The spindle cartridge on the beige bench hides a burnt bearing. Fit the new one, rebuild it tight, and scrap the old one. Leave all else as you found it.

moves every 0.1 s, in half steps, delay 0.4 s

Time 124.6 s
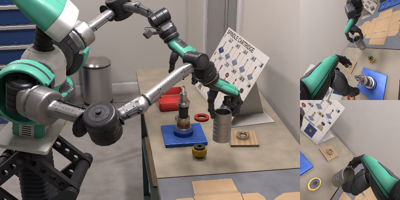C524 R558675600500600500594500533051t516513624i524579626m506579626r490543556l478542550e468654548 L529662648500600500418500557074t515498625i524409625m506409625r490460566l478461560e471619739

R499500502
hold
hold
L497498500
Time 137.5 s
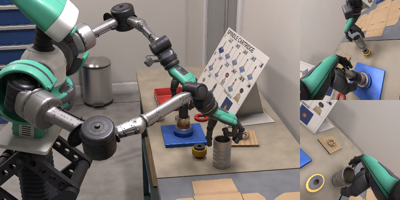C524 R558697600500600500596500528075t515502624i523592626m506592626r490540566l479540559e465663546 L529688648500600500418500557046t515483624i523422625m506422625r490460566l479461559e475631741

Lt500491500i500508500m500508500
Lt500488500i500512500m500512500
Lt500489500i500512500m500512500
Lt500489500i500512500m500512500
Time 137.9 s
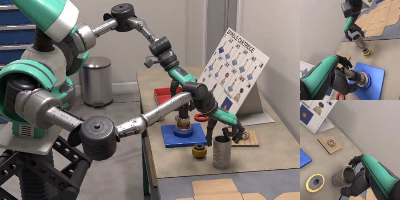C524 R558697600500600500596500528075t515502624i523592626m506592626r490540566l479540559e465663546 L529688648500600500418500557050t515486624i523421625m506420625r490460566l478461560e475631741

Lt500498499i500501499m500501499
Lt501490497i499503498m500502498r500500498l500500498
Lt502482494i499506497m500505496r500500497l501500497
Lt502481495i499509498m500507497
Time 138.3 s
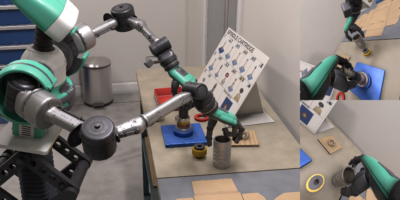C524 R558697600500600500596500528075t515502624i523592626m506592626r490540566l479540559e465663546 L529688648500600500418500557029t515476625i524432626m506433626r490460566l478461560e475631741

Lt501481495i499511498m499509497r500500497l501499497
Lr500500497
Li498511497l500500498
Lr500500497l500500498
